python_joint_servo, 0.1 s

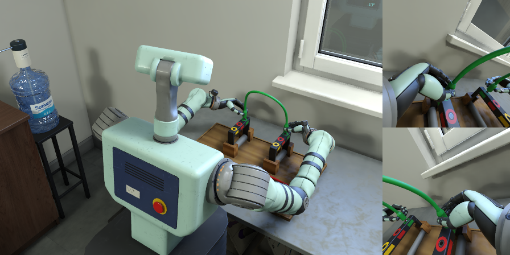R joints 48 17 1 64 90 -65 40, 667 -103 160, -2 94 -35, 100 -1 -8, 13, tips 12 27 104, 17 52 105, 3 52 105. L joints 50 14 6 63 86 -70 41, 668 98 160, -3 -93 -37, -100 0 9, 13, tips 12 -27 104, 18 -52 105, 3 -53 105. Torso joints 227. Base. Camera -595 -571 1092, 65 49 -58, 58 -81 -3
right.servo_j([0.845, 0.300, 0.017, 1.116, 1.578, -1.136, 0.705])
right.gripper.move(0.013)
right.move_thumb(0.012, 0.027, 0.104)
right.move_index(0.017, 0.052, 0.105)
right.move_middle(0.003, 0.052, 0.105)
left.servo_j([0.864, 0.239, 0.107, 1.108, 1.498, -1.224, 0.721])
left.gripper.move(0.013)
left.move_thumb(0.012, -0.027, 0.104)
left.move_index(0.018, -0.052, 0.105)
left.move_middle(0.003, -0.053, 0.105)
torso.move(0.227)
base.move(0.000, 0.000, 0.000)

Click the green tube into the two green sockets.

right.servo_j([0.845, 0.300, 0.016, 1.116, 1.577, -1.137, 0.706])
right.gripper.move(0.000)
right.move_thumb(0.014, 0.039, 0.100)
right.move_index(0.018, 0.043, 0.102)
right.move_middle(0.003, 0.049, 0.104)
left.servo_j([0.864, 0.239, 0.106, 1.109, 1.497, -1.224, 0.723])
left.gripper.move(0.000)
left.move_thumb(0.014, -0.038, 0.100)
left.move_index(0.017, -0.044, 0.103)
left.move_middle(0.003, -0.049, 0.104)
